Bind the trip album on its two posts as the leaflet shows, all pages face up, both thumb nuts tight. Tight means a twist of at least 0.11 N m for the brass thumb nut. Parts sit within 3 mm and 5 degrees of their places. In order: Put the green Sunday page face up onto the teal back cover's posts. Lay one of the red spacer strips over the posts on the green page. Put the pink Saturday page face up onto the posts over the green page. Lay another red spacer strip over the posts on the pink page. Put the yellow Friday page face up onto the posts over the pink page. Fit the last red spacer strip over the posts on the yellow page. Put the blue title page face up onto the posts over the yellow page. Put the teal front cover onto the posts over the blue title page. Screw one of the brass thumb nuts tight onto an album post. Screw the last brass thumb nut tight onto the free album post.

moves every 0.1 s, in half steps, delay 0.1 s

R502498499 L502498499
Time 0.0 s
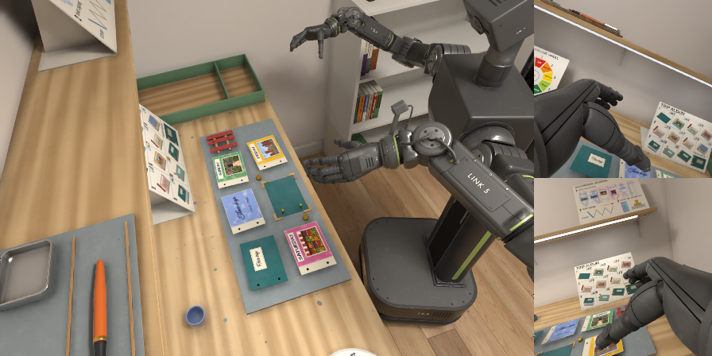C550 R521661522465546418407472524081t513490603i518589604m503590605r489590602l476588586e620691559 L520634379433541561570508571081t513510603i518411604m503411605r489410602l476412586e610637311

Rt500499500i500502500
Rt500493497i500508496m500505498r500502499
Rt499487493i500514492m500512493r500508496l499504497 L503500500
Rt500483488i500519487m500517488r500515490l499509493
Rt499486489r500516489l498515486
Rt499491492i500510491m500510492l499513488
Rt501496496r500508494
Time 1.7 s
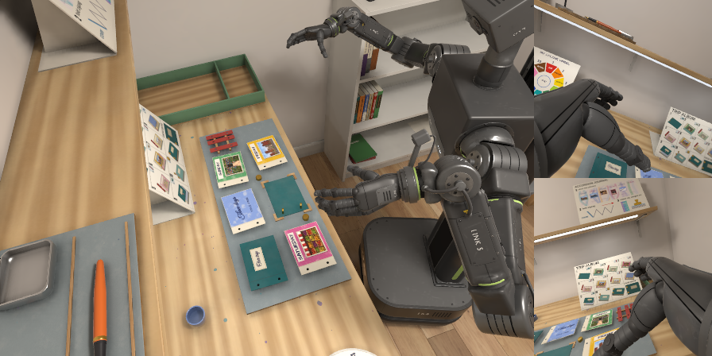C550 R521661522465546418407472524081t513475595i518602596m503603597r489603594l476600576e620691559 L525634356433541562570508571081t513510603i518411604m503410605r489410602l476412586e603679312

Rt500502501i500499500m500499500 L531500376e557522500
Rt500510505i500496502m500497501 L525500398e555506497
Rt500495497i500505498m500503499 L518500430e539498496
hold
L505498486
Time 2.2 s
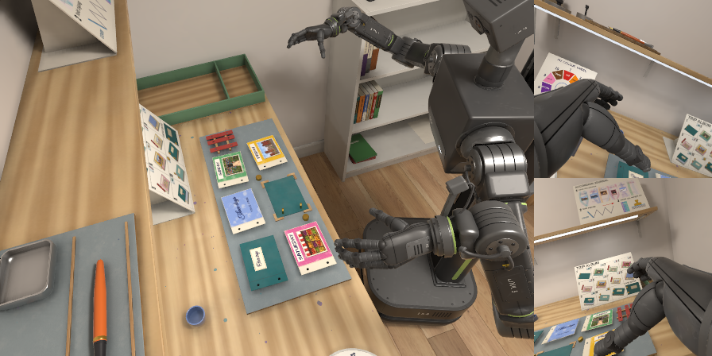C550 R522661522465546418407472524081t513483599i518598598m503600598r489603594l476600576e620691559 L531634332433541562570508571081t513510603i518411604m503410605r489410602l476412586e614685313

hold
hold
hold
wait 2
R503498500 L506498501
hold
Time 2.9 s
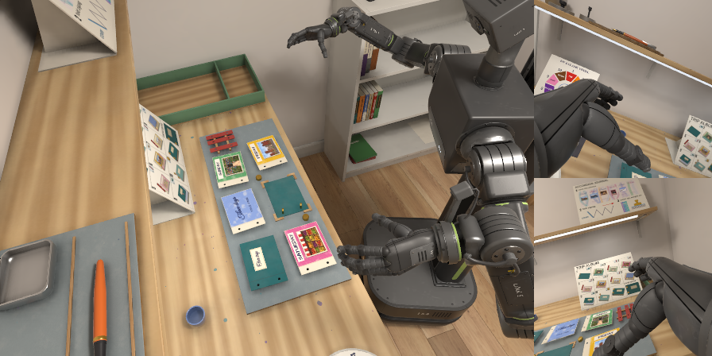C550 R522661522465546418407472524081t512477595i518602596m503603597r489603594l476600576e620691559 L531634330433541561570508571081t513510603i518411604m503410605r489410602l476412586e615684312

hold
hold
R503498500
B503497503
B509490512
L500498503 B518480525
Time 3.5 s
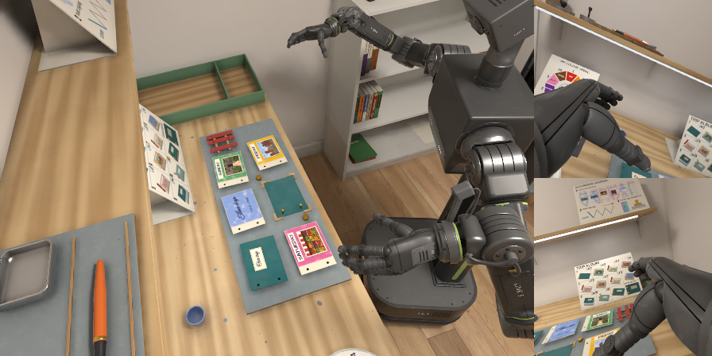C550 R521660522465546418407471523081t512477595i518602596m503603597r489603594l476600576e619691559 L532634330432541561570508571081t513510603i518411604m503410605r489410602l476412586e615685313

R498504507 B527471537
B535464546
B540459552
B543456556
B544456557
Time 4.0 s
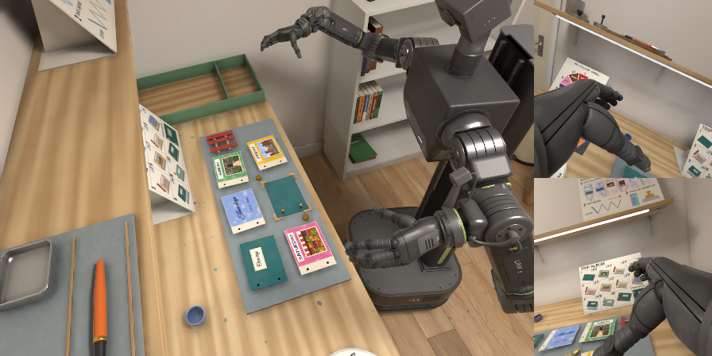C550 R496660521477545414405472510081t512477595i518602596m503603597r489603594l476600576e588691572 L533634333424541551559508580081t513510603i518411604m503410605r489410602l476412586e618684327

B542457555
B538461550
B532467543
B524474533
B515483521
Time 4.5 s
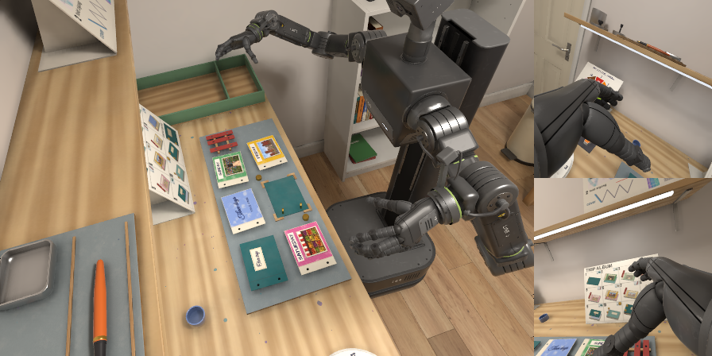C550 R463661515493545411404472493081t512477595i518602596m503603597r489603594l476600576e542691581 L534634337417541537543508590081t513510603i518411604m503410605r489410602l476412586e618684347

B507493509
hold
hold
hold
hold
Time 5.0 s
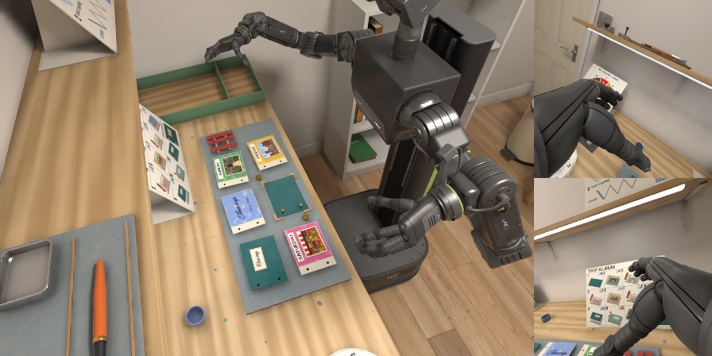C550 R455660511498546411405471488081t512477595i518602596m503603597r489603594l476600576e533691582 L535634337415541532539508592081t513510603i518411604m503410605r489410602l476412586e618685351

hold
hold
hold
hold
R502498496496500498500
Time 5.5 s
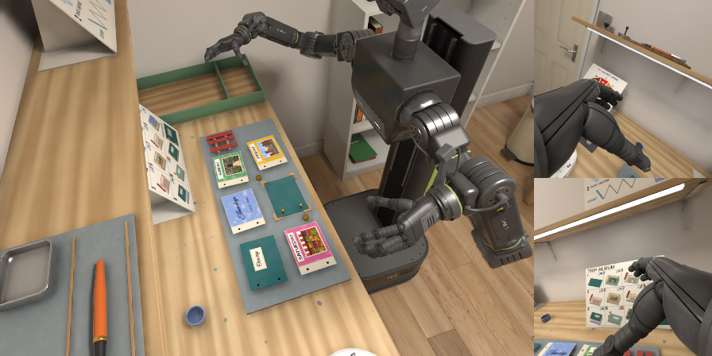C550 R455660512498546411405472488081t512477595i518602596m503603597r489603594l476600576e533691582 L534634337415541532539508592081t513510603i518411604m503410605r489410602l476412586e618684351

R502494489487498492500
R504486478473494483500
R506476464456492470500e486508488
R505466449440488455500e481510484
R504458440426484440500e475510479
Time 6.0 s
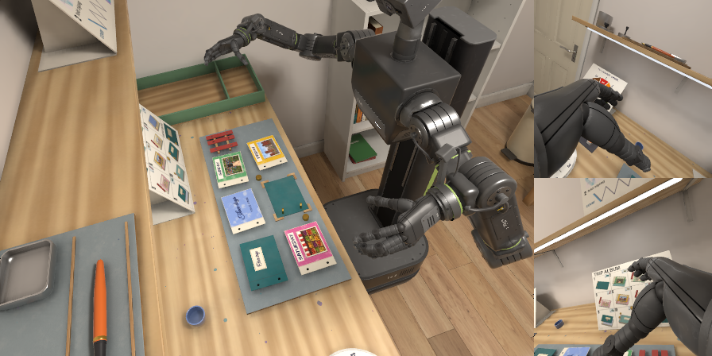C550 R455658508504533406403479489081t512477595i518602596m503603597r489603594l476600576e531692581 L534634337415541532539508592081t513510603i518411604m503410605r489410602l476412586e618684351

R498450437413478425500e467514472
R492444434401472409500e461516467
R483444433394466392500e456516460
R472448431391458374500e450512455
R459460426389450358500e445508448
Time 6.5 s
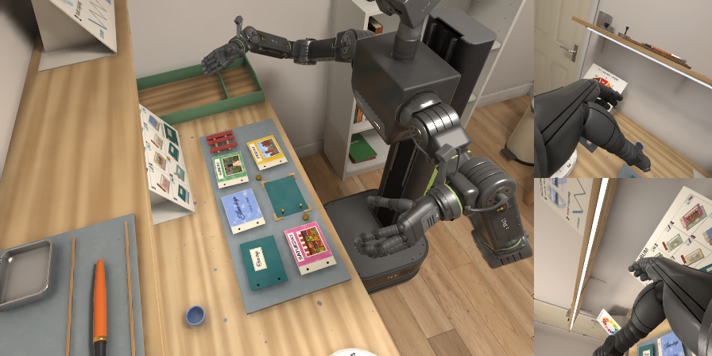C550 R455645494519462409407524471081t512477595i518602596m503603597r489603594l476600576e524694575 L534634337415541532539508592081t513510603i518411604m503410605r489410602l476412586e618684351

R446480416390444342500e442502444
R438506402394438330500e436494440
R438538384400436318500
R445570367407436311500
R460602351418440305500
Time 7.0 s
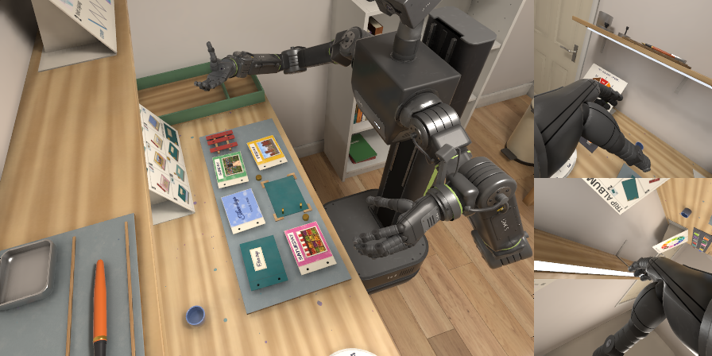C550 R441640476461415465486543411081t512477595i518602596m503603597r489603594l476600576e511695562 L534634337415541532539508592081t513510603i518411604m503410605r489410602l476412586e618684351

R483628344428450303500e436452435
R508646348442462305500e438440439
R531648369454480311500e440424445
R545642398465500323500e445416448
R549630432475520337500e451406454
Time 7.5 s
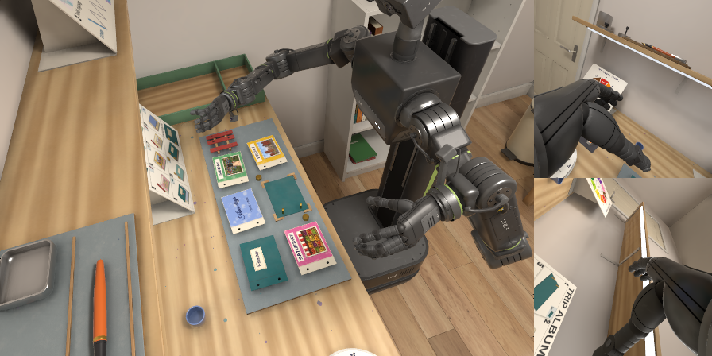C550 R435666447406498467533472410081t512477595i518602596m503603597r489603594l476600576e498687548 L534634337415541532539508592081t513510603i518411604m503410605r489410602l476412586e618685351

R547618466484538353500e459404458
R544606495492554370500e466402460
R535594521498566388500e475406469
R527578540502574407500e482412471
R518564556503576426500e488422477
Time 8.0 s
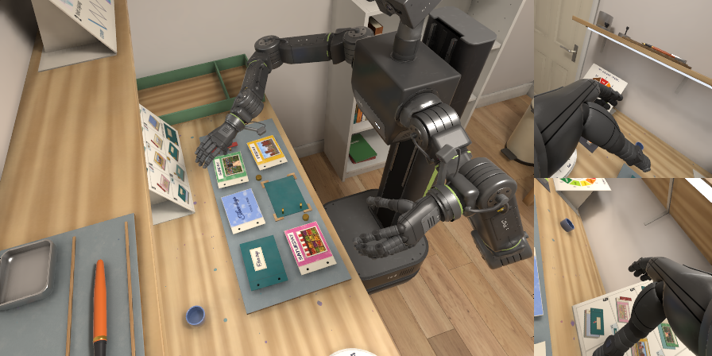C550 R446698436455587478456457421081t512477595i518602596m503603597r489603594l476600576e489668539 L534634337415541532539508592081t513510603i518411604m503410605r489410602l476412586e618685351

R512548563505576442500e492432479 Le500502500
R507536564505570456500e496442481
R502524558506562468500e498448484
R501516549506550478500e499460486
R500508537505536486500e500472490
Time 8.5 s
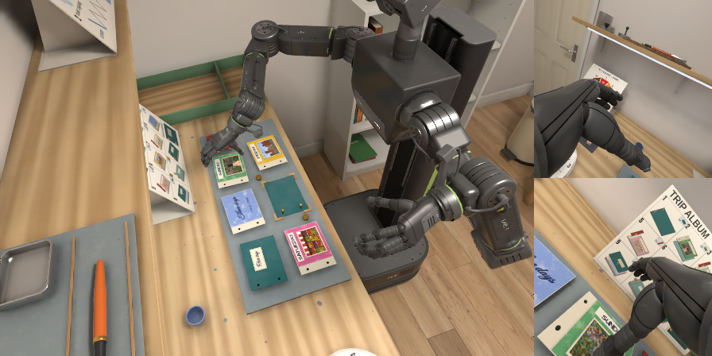C550 R450710449490599495410489459081t512477595i518602596m503603597r489603594l476600576e488654535 L534634337415541532539508592081t513510603i518411604m503410605r489410602l476412586e618685351

R500502524504522492500e501480494
hold
hold
hold
R503504500
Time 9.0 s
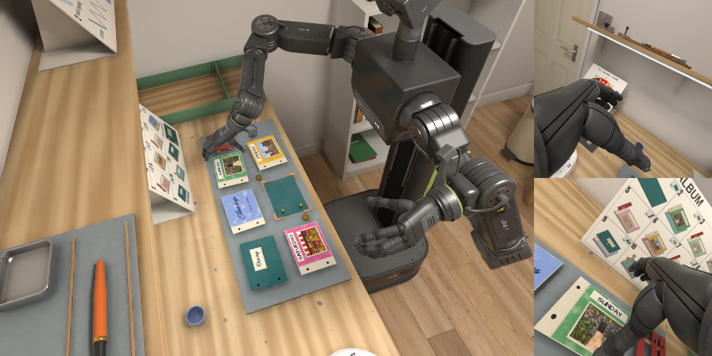C550 R450711454496600499403496475081t512477595i518602596m503603597r489603594l476600576e488650534 L534634337415541532539508592081t513510603i518411604m503410605r489410602l476412586e618685351

R504520499
R506542498
R508564497
R508578497498500501500
R508574497
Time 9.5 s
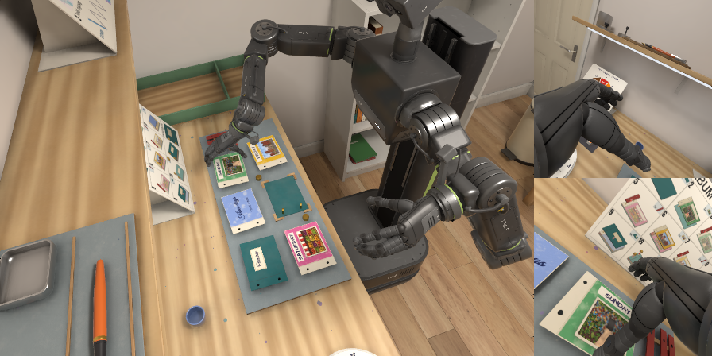C550 R451719454496600499403496475081t512477595i518602596m503603597r489603594l476600576e488653533 L535634337415541532539508592081t513510603i518411604m503410605r489410602l476412586e618685351

R507562500e498532487
R506544501
R504532502
R503524500
R501522502
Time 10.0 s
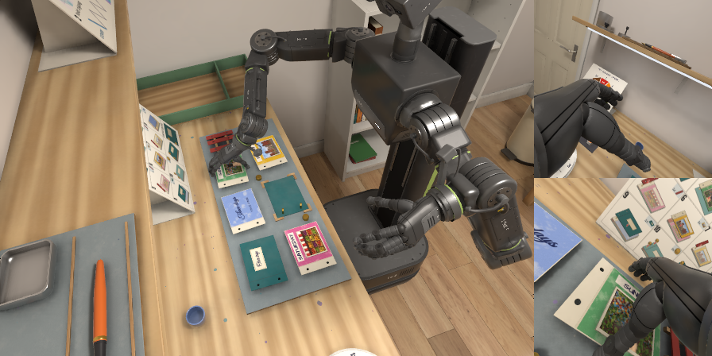C550 R452731453496600499403495475081t512477595i518602596m503603597r489603594l476600576e487660530 L535634337415541532539508592081t513510603i518411604m503410605r489410602l476412586e618685351

hold
hold
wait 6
Rt500504503i500494504m500495504r500494504l501496504
hold
Rt500504503i500494504m500494504r500494504l500496504
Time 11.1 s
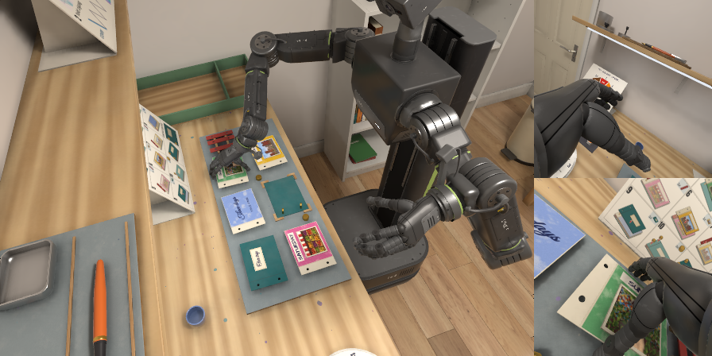C550 R452733453496600499403495475081t512477596i518601597m503602598r489602595l476599577e487662530 L534634337415541532539508592081t513510603i518411604m503410605r489410602l476412586e618685351

Ri500494503m500494503r500494503l500495504
R500500503t500499499i500499500m500494503r500494503
Rt500498498m500494503r500499500l500496503
Rt500499499i500499500m500499500r500499500l500495503
Rt500506503i500497501l500496503
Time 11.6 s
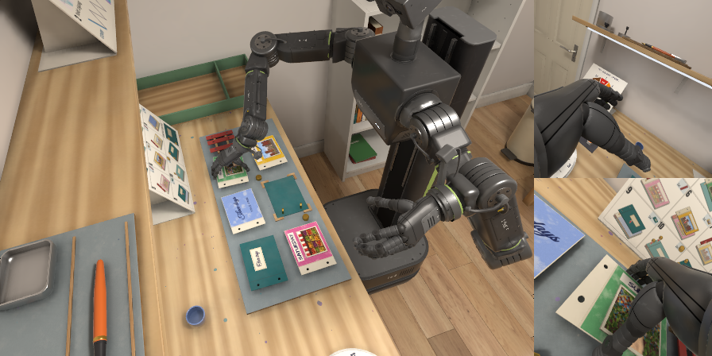C550 R451733453495600499403495475081t513477597i518596600m503594603r489594600l476592583e487662530 L534634337415541532539508592081t513510603i518411604m503410605r489410602l476412586e618685351

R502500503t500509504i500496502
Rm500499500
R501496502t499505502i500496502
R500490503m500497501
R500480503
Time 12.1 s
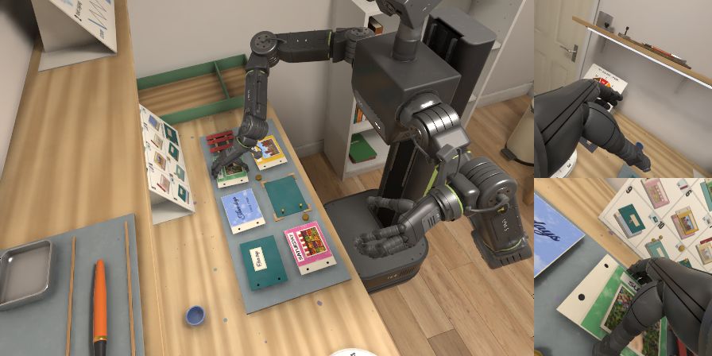C550 R452733453496600499403496475081t514481599i518596600m503595602r489595599l476588586e487662530 L535634337415541532539508592081t513510603i518411604m503410605r489410602l476412586e618685351

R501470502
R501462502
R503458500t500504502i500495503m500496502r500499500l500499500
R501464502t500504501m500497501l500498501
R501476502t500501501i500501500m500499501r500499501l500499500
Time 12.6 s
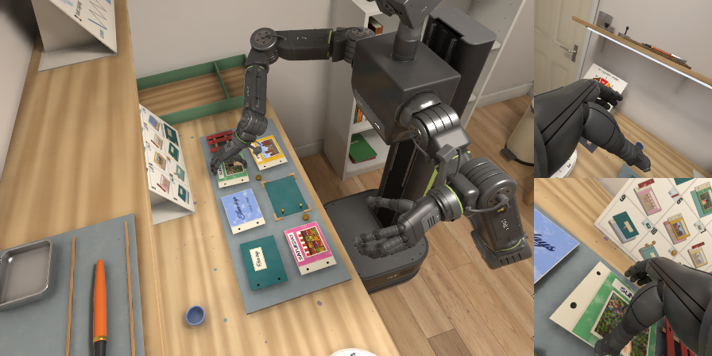C550 R451727453496600499403495475081t512485600i517592602m503592604r489594600l477587586e487659531 L535634337415541532539508592081t513510603i518411604m503410605r489410602l476412586e618685351

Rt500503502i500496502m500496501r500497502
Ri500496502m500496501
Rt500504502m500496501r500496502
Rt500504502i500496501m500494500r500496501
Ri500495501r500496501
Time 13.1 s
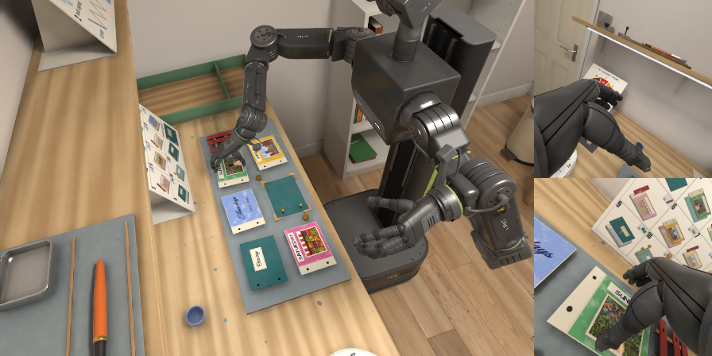C550 R451724453496600499403495475081t512488603i517588605m503587605r490591601l477586586e487657532 L534634337415541532539508592081t513510603i518411604m503410605r489410602l476412586e618685351

Rt500499500i500502499m500505499r500502500l500501500
Rt500492496i500511495m500513497r500509496l500508495
Rt500487493i500517491m500516494r500512494l500510493
Rt500488493i500514492m500513493
Rt499493496r500507495l500506495
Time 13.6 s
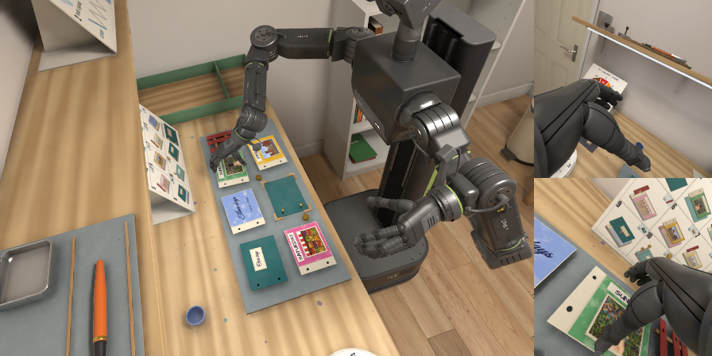C550 R451724453496600499403495475081t512486602i517591603m503593603r489594600l476591584e487657532 L534634337415541532539508592081t513510603i518411604m503410605r489410602l476412586e618685351

Rt499497498l500504496
hold
hold
Rt501500499
hold
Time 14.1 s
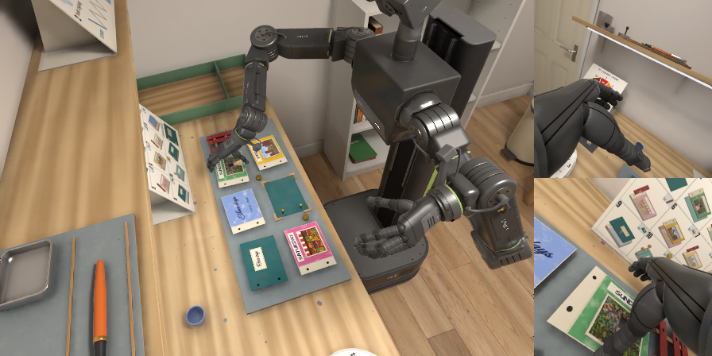C550 R451724453496600499403495475081t512477596i517602596m503603597r489603594l477598578e487657532 L534634337415541532539508592081t513510603i518411604m503410605r489410602l476412586e618685351

hold
R501496502
R502494503
hold
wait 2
R502518503500502500500t501499500
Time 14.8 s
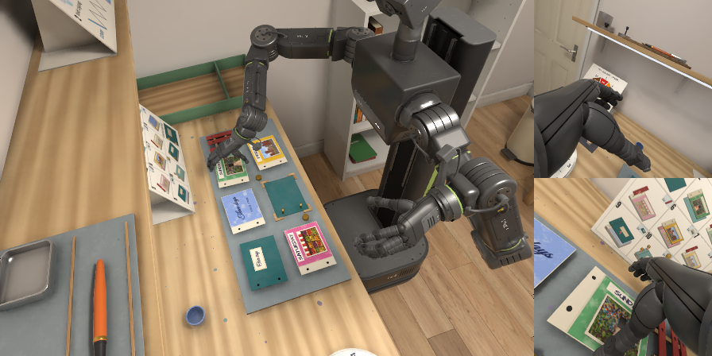C550 R452723453496600499403495475081t512477596i517602596m503603597r489603594l476598578e487657532 L534634337415541532539508592081t513510603i518411604m503410605r489410602l476412586e618685351

R505538504500504500500
R505544504
R504536502
R502528503
R501522502
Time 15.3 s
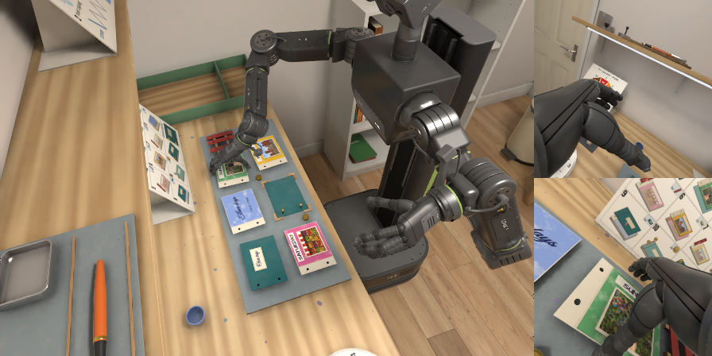C550 R452730453496600499403496476081t513476596i517602596m503603597r489603594l476598578e487661531 L534634337415541532539508592081t513510603i518411604m503410605r489410602l476412586e618685351

R501514502500500500500
hold
hold
hold
Rt500503502i500497502m500497502r500498502l500497502
Rt500505503i500495503m500495503r500496503l500495504
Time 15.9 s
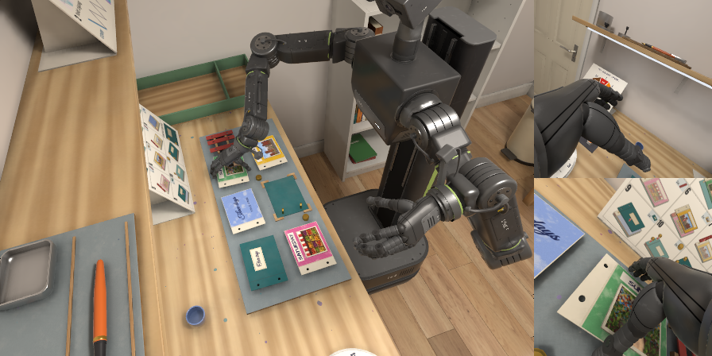C550 R452733453496600499403496476081t513476596i517602596m503603597r489603594l476598578e487663530 L534634337415541532539508592081t513510603i518411604m503410605r489410602l476412586e618685351

Ri500495503m500495503r500495503l500495504
Ri500495503m500495503r500495503l499494504
Ri500496503m500496503r500495503l499493505
Rt500497498i500501499m500495503r500496503
Rt500502501i500499500m500500499r500496503l500503498
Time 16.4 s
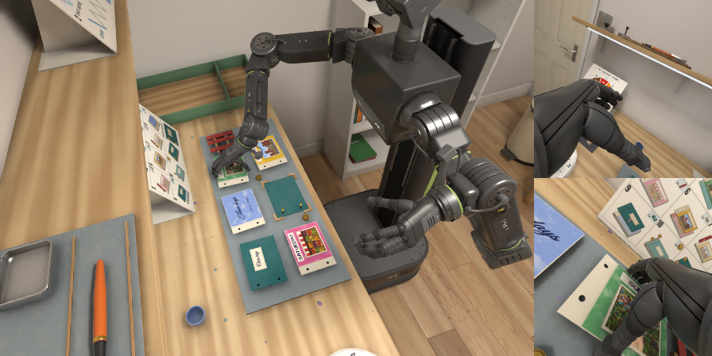C550 R452733453496600499403496476081t513480598i517597600m503596602r490596599l476586587e487663530 L534634337415541532539508592081t513510603i518411604m503410605r489410602l476412586e618685351

Rt500506502i500498500r500499500
R502498503t500508503r500499500
R502492503t499505502i500497502m500498501r500497501
R500484503i500497502m500496502r500497501
R501474502t498502501
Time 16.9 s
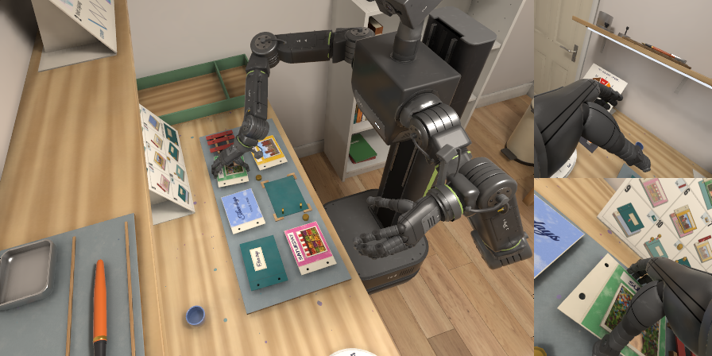C550 R452732454496600499403496476081t514482599i517597599m503597601r489596599l477590584e487663531 L534634337415541532539508592081t513510603i518411604m503410605r489410602l476412586e618685351

R501466502m500497501r500497501e499478498
R501460502e498470501
R501458502e500474503
R501470502
Rt499502500r501497501
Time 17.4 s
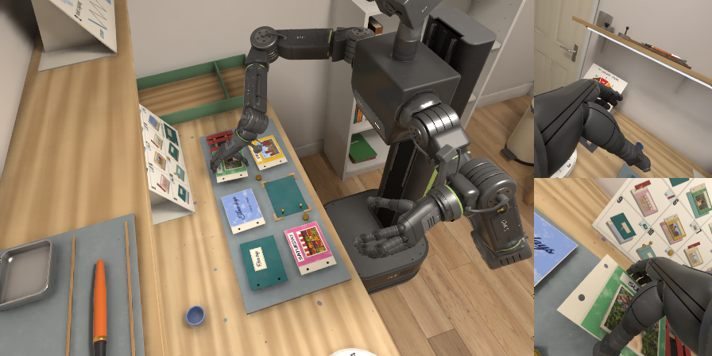C550 R452726454496600499403496476081t513482599i517597600m503596602r489596599l477590584e487658531 L535634337415541532539508592081t513510603i518411604m503410605r489410602l476412586e618685351

hold
hold
R525494490
R551490475500498500500
R578486458500496500500e496492464
